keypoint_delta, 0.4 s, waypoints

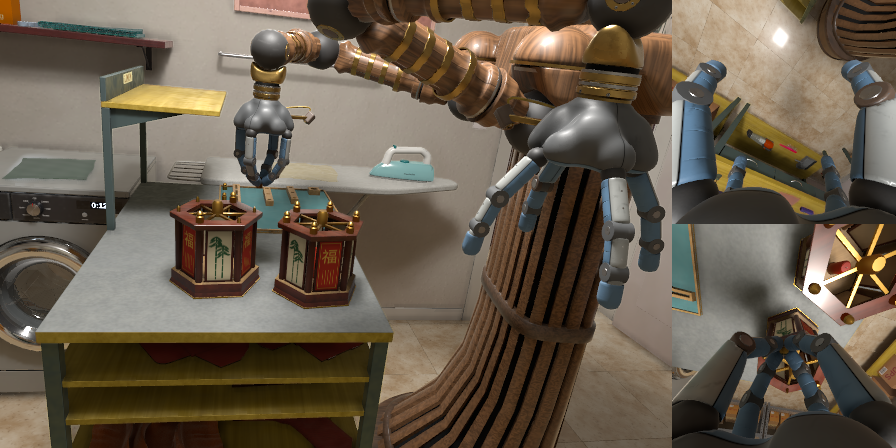R -145 304 1143, -2 100 0, -32 -1 -95, 11, tips 0 -15 178, 15 0 178, 1 15 178, -15 0 178. L 297 204 569, 0 100 0, -2 0 100, 195, tips 0 110 179, 110 0 179, 0 -110 179, -110 0 179. Base. Camera 544, 3 33 94, 99 -10 0

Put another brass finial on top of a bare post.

R494494403494500490504501509t500505497i488501494m499491496r510500494 L500500500500500499500500499 B500500500
